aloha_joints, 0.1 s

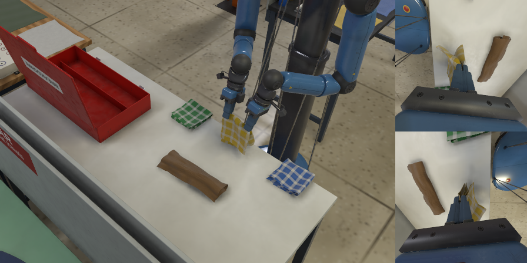R joints -34 -11 121 -8 -95 -58, 377 -52 150, 30 3 -95, -96 0 -30, 4. L joints -30 -13 123 -3 -92 -61, 375 54 154, 30 -12 -95, 95 0 30, 2. Torso joints 828. Base. Camera 1365 650 1305, -52 -45 -72, -67 74 3
[-0.531, -0.226, 2.151, -0.048, -1.602, -1.067, 0.03, -0.595, -0.190, 2.112, -0.138, -1.651, -1.015, 0.04, 0.828, 0.000, 0.000, 0.000]

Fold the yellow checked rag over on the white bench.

[-0.531, -0.226, 2.151, -0.047, -1.602, -1.068, 0.00, -0.595, -0.190, 2.112, -0.138, -1.652, -1.015, 0.00, 0.828, 0.000, 0.000, 0.000]
